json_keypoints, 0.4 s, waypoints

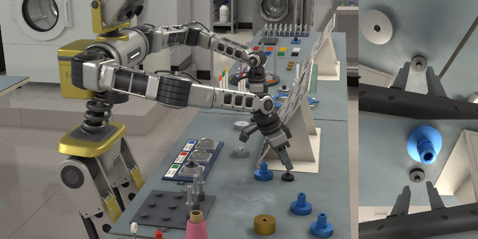R 612 -77 874, 37 17 -91, -41 91 0, 34. L 435 442 860, 0 0 -100, -21 98 0, 34. Base. Camera 768 -1701 1567, -27 91 -32, 96 28 -2
{"right": {"points": [567.9, -97.3, 984.0, 623.1, -101.9, 874.3, 601.1, -52.7, 874.4]}, "left": {"points": [434.9, 442.6, 980.0, 429.2, 468.8, 859.9, 440.6, 416.0, 860.0]}, "base": [0.0, 0.0, 0.000]}

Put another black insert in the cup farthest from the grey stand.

{"left": {"points": [435.0, 442.7, 966.5, 429.3, 469.0, 846.5, 440.7, 416.1, 846.5]}}
